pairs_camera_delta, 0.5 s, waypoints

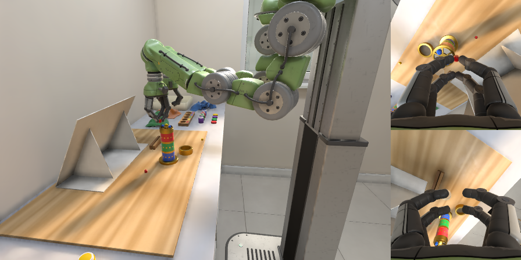R -133 -126 1115, 2 94 34, 95 -13 30, 22, tips 18 -19 130, 18 19 130, -18 19 130, -18 -19 131. L -153 -50 864, 2 94 33, -83 20 -53, 7, tips 19 12 147, 18 -11 147, -18 -7 146, -18 5 146. Base. Camera 1260, -2 -94 -34

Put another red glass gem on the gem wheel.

R: position x=+0 y=+0 z=+0 thumb thumb_x=+0 thumb_y=+0 thumb_z=+0 index index_x=+0 index_y=+0 index_z=+0 middle middle_x=+0 middle_y=+0 middle_z=+0 ring ring_x=+0 ring_y=+0 ring_z=+0 | L: position x=+5 y=+1 z=+19 rotation rx=+0.4 ry=-1.0 rz=-0.4 grip=-7 thumb thumb_x=+0 thumb_y=-7 thumb_z=-3 index index_x=+0 index_y=+11 index_z=-4 middle middle_x=+0 middle_y=+6 middle_z=-3 ring ring_x=+0 ring_y=-7 ring_z=-3 | base forward=+0 left=+0 turn_left=+0.0
